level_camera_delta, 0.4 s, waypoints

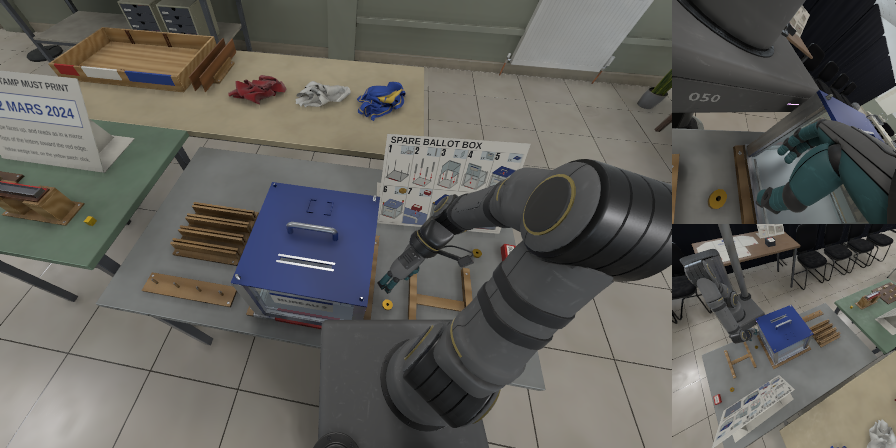R 147 637 260, -1 100 -1, -87 -2 -50, 44, tips 12 11 105, 18 68 105, 3 67 106. Base. Head 0 56. Camera 819, 0 83 56, 100 0 0

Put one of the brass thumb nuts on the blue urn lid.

R504667502501500499500t500500500i500500500m500500500 B500500500
